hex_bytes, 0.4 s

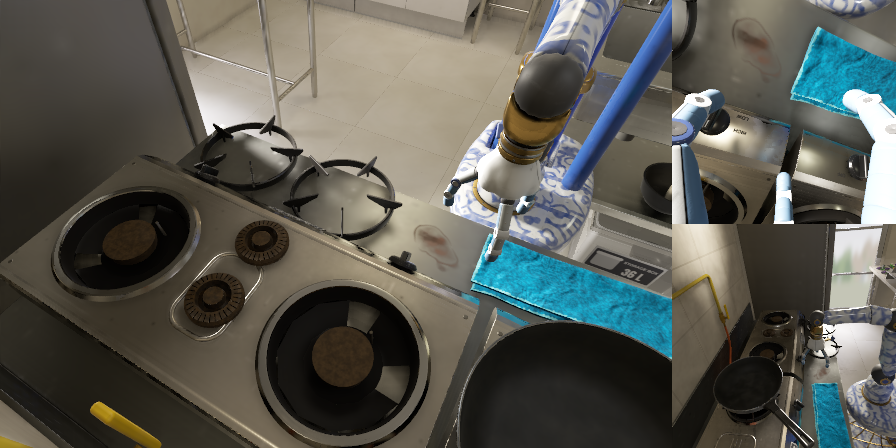R 254 533 440, 0 100 0, 79 0 -62, 127, tips 0 -71 147, 62 36 147, -62 36 147. Base. Camera 717, 0 78 63, 100 0 0

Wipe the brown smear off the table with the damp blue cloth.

87185B87E804800B7B3C580086F7FE7A97D47FD8577D47FD800800800
